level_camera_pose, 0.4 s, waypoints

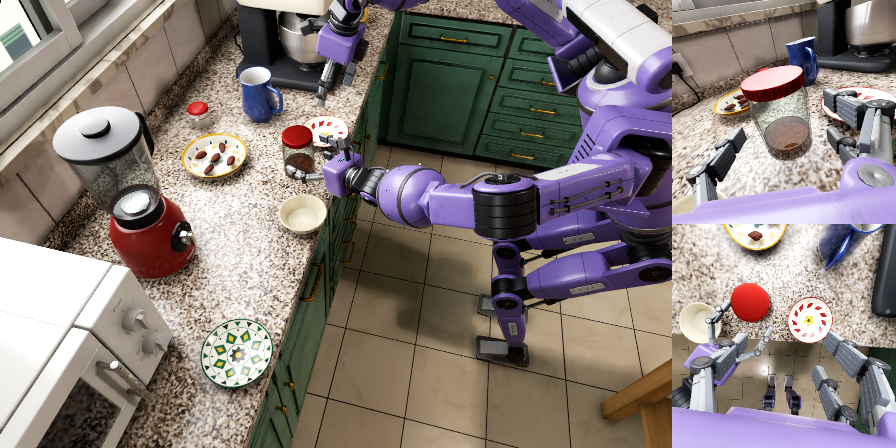R -12 639 928, -18 98 8, 37 0 93, 101. L -70 799 854, -69 25 68, 70 0 71, 111. Camera 873, 0 78 62, 100 0 0
R497660482482598508537500593101 L482700463431525568570500571111

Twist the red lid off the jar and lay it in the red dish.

L476703470431526567570500572111
